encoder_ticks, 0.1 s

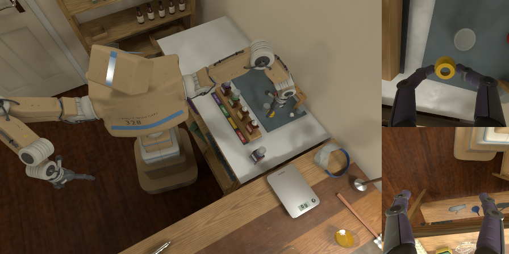R joints -13 140 23 126 -58 37 65, 301 -362 185, 0 0 -100, 0 100 0, 126, tips 0 -74 146, 0 74 147. L joints -11 134 -66 97 -6 35 45, 143 678 66, 0 0 -100, -53 85 0, 35, tips 0 26 145, 0 -25 146. Torso joints 475. Base. Camera 617 96 1145, -42 10 -90, 25 97 -1
1896,3640,2315,3480,1391,2473,2782,126,0,-74,146,0,74,147,1922,3572,1301,3155,1979,2447,2564,35,0,26,145,0,-25,146,475,0,0,2048

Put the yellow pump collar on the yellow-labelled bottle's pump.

1896,3640,2315,3481,1391,2472,2783,126,0,-74,146,0,74,147,1988,3658,1294,3205,1932,2496,2738,20,0,14,142,0,-7,140,476,0,0,2048
